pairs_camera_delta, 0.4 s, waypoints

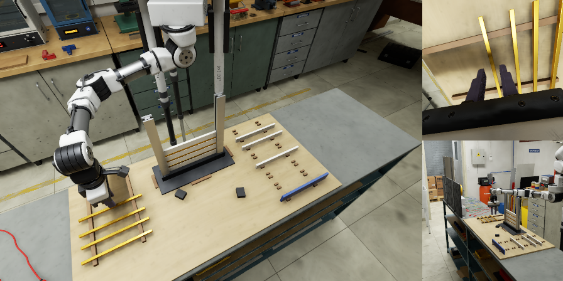R -320 187 663, 1 66 75, 45 67 -59, 26. Base. Camera 695, -2 -66 -75

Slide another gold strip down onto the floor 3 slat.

position x=+1 y=+25 z=+28 grip=-26
